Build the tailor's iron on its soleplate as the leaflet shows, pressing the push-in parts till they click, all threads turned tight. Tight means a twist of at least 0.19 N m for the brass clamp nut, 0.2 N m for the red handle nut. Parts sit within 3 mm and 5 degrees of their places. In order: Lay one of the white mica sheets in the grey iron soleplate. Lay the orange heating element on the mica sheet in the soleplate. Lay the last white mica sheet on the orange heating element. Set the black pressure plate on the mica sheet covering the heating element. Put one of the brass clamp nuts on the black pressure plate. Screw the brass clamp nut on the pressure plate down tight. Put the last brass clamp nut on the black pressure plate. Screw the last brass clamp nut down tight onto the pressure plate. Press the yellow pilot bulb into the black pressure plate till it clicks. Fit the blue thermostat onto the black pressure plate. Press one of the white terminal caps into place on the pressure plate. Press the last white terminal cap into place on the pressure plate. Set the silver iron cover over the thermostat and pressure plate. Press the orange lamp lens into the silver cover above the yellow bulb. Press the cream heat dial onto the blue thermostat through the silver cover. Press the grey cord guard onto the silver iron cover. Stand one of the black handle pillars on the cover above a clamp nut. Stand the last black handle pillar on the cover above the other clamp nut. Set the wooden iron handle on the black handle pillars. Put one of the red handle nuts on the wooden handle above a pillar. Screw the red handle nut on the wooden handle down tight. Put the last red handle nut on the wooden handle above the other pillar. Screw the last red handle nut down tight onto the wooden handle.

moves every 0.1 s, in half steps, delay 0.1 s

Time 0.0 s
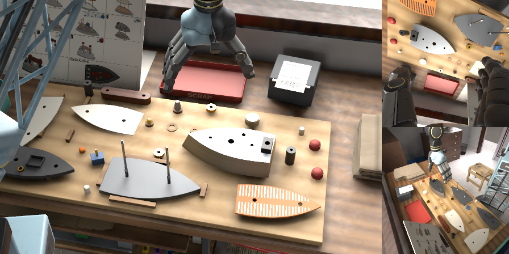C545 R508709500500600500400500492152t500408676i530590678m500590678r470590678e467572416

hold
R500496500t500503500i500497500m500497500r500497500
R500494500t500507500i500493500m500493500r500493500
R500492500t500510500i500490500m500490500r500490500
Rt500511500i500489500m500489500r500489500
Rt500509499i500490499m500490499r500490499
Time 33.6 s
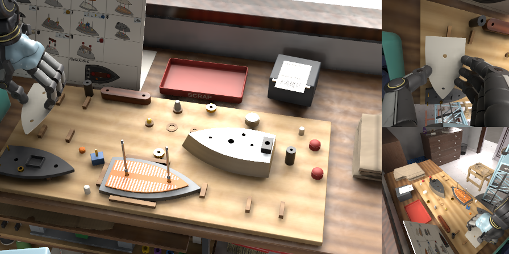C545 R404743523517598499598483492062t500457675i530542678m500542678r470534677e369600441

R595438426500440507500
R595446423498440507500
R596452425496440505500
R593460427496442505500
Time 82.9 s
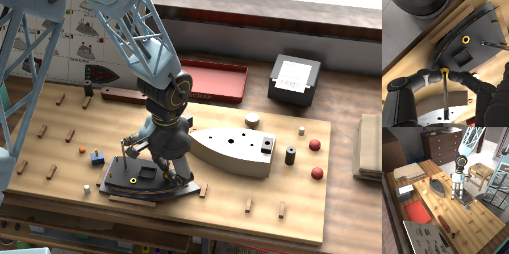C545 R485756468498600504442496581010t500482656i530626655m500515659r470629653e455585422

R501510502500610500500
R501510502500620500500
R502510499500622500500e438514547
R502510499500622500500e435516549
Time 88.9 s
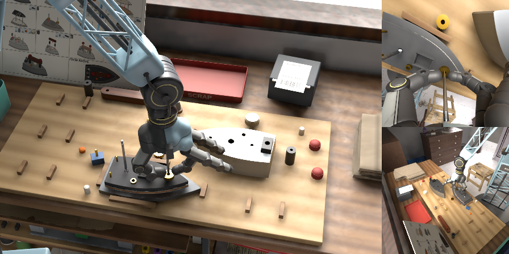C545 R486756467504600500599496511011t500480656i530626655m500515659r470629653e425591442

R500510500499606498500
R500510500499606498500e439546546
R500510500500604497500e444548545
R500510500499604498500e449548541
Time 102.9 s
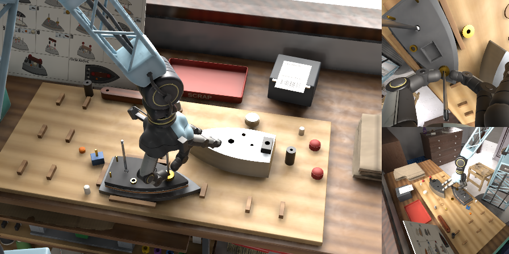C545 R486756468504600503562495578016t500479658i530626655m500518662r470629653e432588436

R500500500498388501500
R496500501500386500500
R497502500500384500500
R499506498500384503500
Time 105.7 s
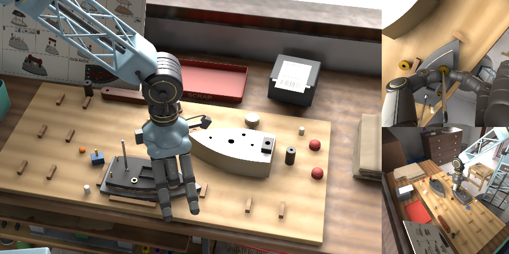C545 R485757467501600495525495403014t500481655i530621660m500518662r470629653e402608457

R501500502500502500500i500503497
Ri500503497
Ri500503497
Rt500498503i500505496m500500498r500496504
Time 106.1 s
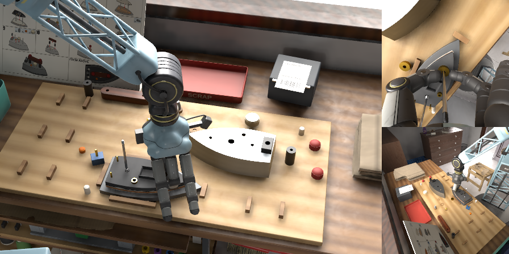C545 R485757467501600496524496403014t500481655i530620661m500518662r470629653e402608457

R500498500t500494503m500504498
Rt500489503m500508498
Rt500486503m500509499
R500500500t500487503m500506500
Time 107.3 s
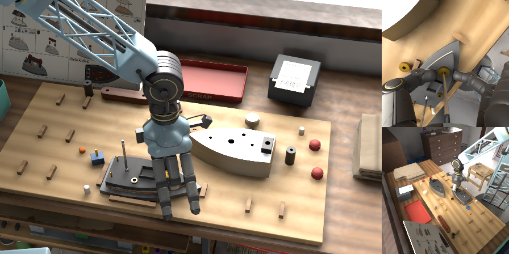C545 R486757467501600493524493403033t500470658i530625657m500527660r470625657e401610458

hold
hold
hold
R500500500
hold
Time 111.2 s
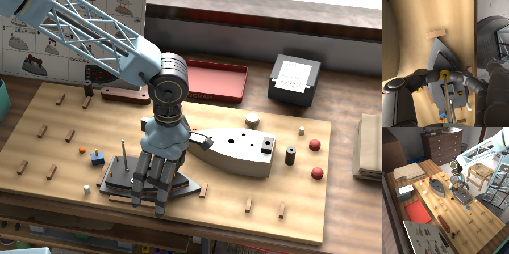C545 R485759467496600493452492413018t500477657i530595676m500518659r470595676e396620464

R500502503502528499500
R500504503502516499500
hold
hold
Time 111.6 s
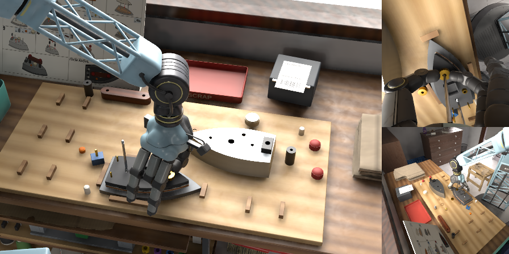C545 R485759467496600494439493421018t500477657i530595676m500518659r470595676e395621465

Rt500510496m500483492
Rt500499500m500499500
Rm500500501
Rt500499500m500499500
Rt500499500m500499500
R500502500t500499500m500500499
Rt500495500i500502499m500504499r500502499
Rt500494500i500515491m500506499r500514493
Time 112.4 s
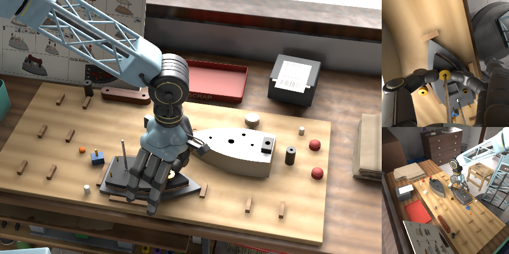C545 R485759467496600494439493421022t500475657i530595676m500520660r470595676e395621465

Rt500495501i500520488m500507500r500520489
Rt500499501i500522485m500503500
Ri500516488r500515489
Ri500510492m500499500r500512491
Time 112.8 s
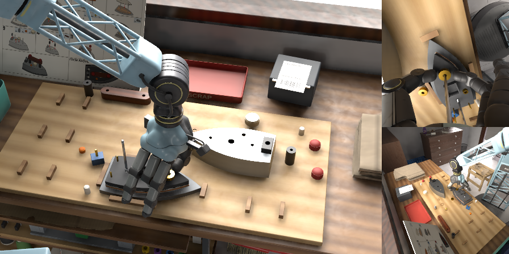C545 R485759468496600494439493421033t500470657i530613666m500527660r470612667e395622465

Rt500501501r500510492
Rt500501501i500503498
Ri500502498
R500498500t500498501m500503501
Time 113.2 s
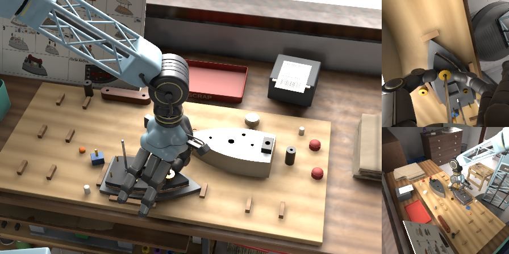C545 R485759468496600494439493421032t500471658i530623658m500526660r470624658e395621465

R499484498t500497501i500501499
R500462500t500497500
R500430500t500499500m500501500e482464476
R501408502e477454467
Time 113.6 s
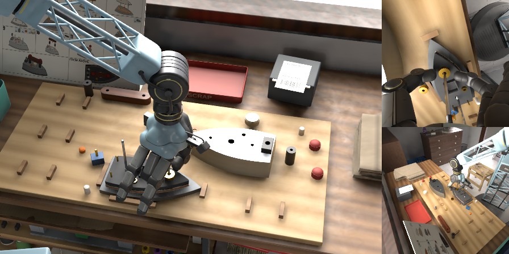C545 R485756467496600494439493421036t500469658i530625656m500528660r470624657e394619464

R498404501498494501500e475450464
R498414504498482501500e481452462
R496434508500454500500e487452462
R497454512500428500500
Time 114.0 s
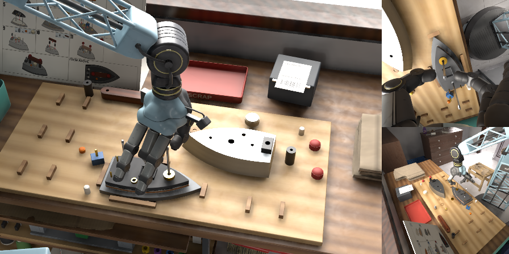C545 R485738468496600494443493418036t500469658i530625656m500528660r470624657e390609456

R495468516499408498500
R494478519500396497500
R492484519502390499500
R495488516502390499500
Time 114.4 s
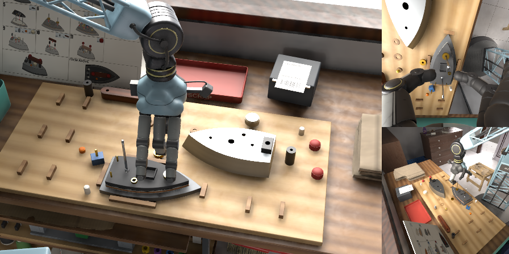C545 R484731471501600493498493400036t500469658i530625656m500528660r470624657e390599448

R495492516502392499500e528452454
R493494518502394499500
R495496516503396500500
R498498517503396500500
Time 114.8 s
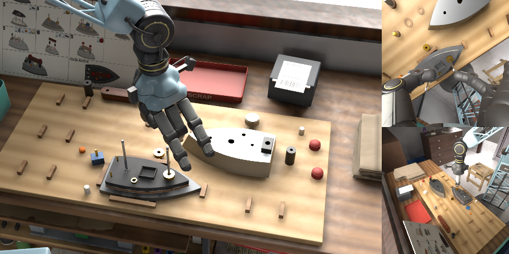C545 R483729474506600496568493427036t500469658i530625656m500528660r470624657e396589439

R496500515501396502500
R495502516501398502500
R495502516501400502500
R498504517502400503500
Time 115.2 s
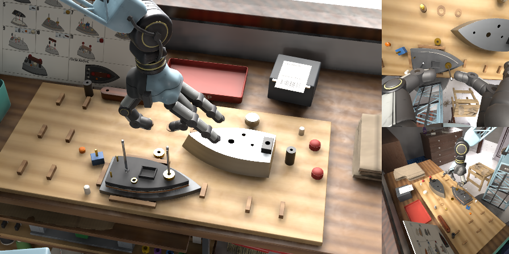C545 R482729478506600502599494490036t500469658i530625656m500528660r470624657e407581431

R496504518502400503500e553486477
R496508515502400503500
R495510516501400502500
R496510518500400503500
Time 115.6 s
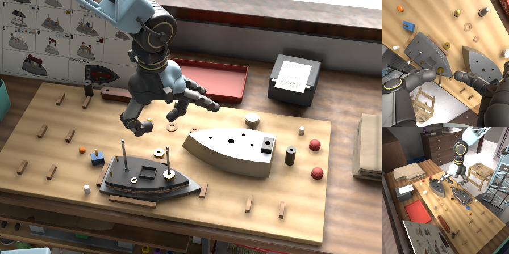C545 R481730482502600505582496557036t500469658i530625656m500528660r470624657e418578426

R497510520500400503500
R496514518500398503500
R495516516500396503500
R494518519500394503500
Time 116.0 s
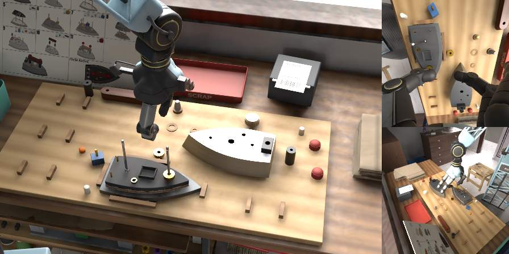C545 R480732485497600504525497597036t500469658i530625656m500528660r470624657e429579425

R493522520500392503500e540516513
R496526521498390501500e538520517
R494530519498392501500e537524519
R494538519498398501500e537526519
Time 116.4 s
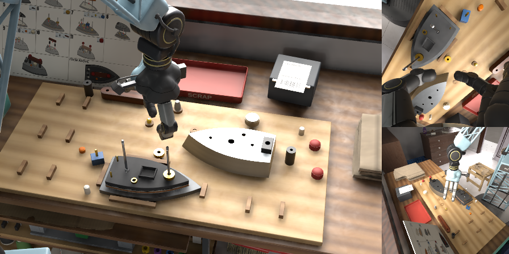C545 R479737489495600499452498588036t500469658i530625656m500528660r470624657e437582427

R494546515498410501500e535528523
R496562511499436498500
R498574507500464500500
R497570502500486500500
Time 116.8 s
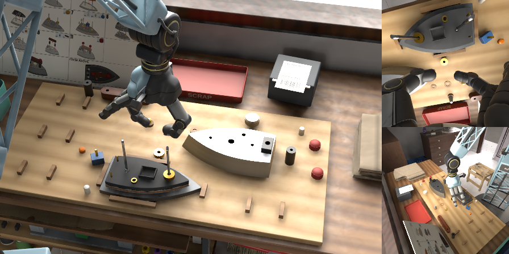C545 R478746492496600495410499543036t500469658i530625656m500528660r470624657e444588432

R500554500
R499530498
R500512500
hold
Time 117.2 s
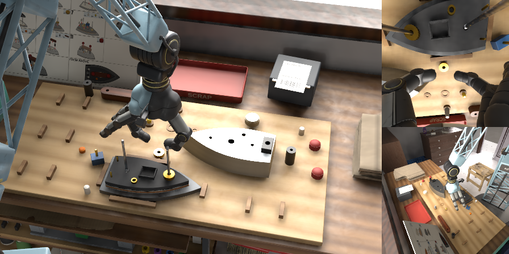C545 R478757493497600494407499537036t500469658i530625656m500528660r470624657e448594438

hold
R502512499
R502528499
R502540499
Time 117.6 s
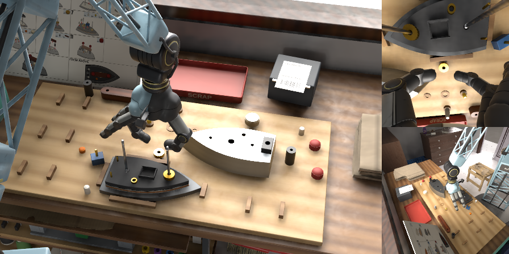C545 R478758493497600494407499537036t500469658i530625656m500528660r470624657e448595438

R500538500
R500530500
R500520500
hold
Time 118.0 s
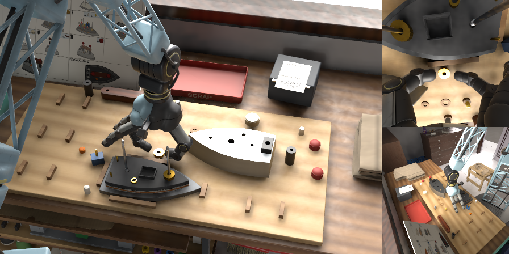C545 R478766492497600494407499537036t500469658i530625656m500528660r470624657e450599442

hold
R500500500
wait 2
Rt500504500m500496500
Rt500506500m500495500
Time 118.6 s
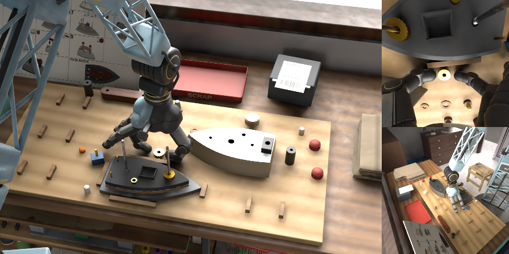C545 R478767492497600494407499538036t500469658i530625656m500528660r470624657e450600443

Rm500495500
Rm500495500
Rt500503500m500495500
Rm500495500
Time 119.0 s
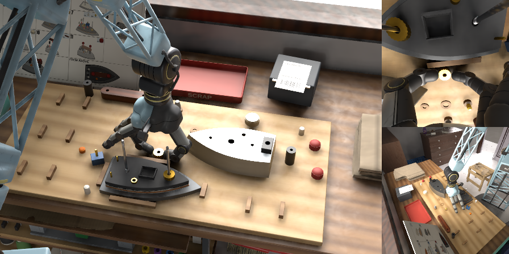C545 R478767492497600494407499537025t500474658i530625656m500522660r470624657e451600443

Rt500498500m500495500
Rt500500499i500499501m500498499
Rt500502498i500496503m500496497r500496504
Rt500505497i500493506m500494496r500493506
Ri500492506r500493506
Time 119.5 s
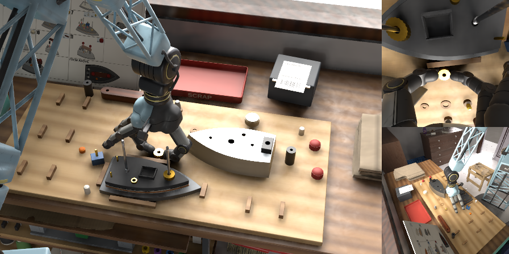C545 R478767492497600494407499537022t500474658i530624657m500519660r470624657e450600443

Rt500506498i500492506m500493497r500492506
Rt500505499i500492506r500492506
Ri500492505r500492506
Ri500492505r500492506
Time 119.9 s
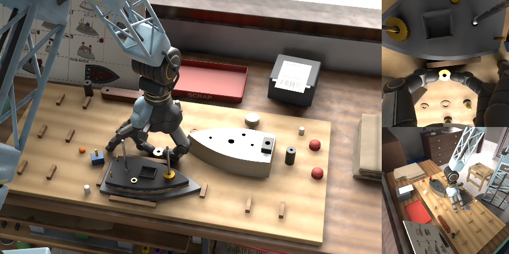C545 R478767493496600495407499537020t500475657i530614665m500519659r470618663e451600442

Ri500492505
R502494499i500493504r500492506
R502486499i500493504
R502478499i500493504r500492505
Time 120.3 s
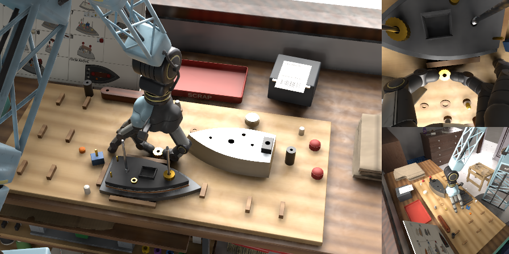C545 R478766493496600495407498537020t500475658i530608669m500519660r470615665e451600442

R497470500i500494503r500493505
R498452501
R499432498i500495503r500495503
R495418494500490500500r500501499
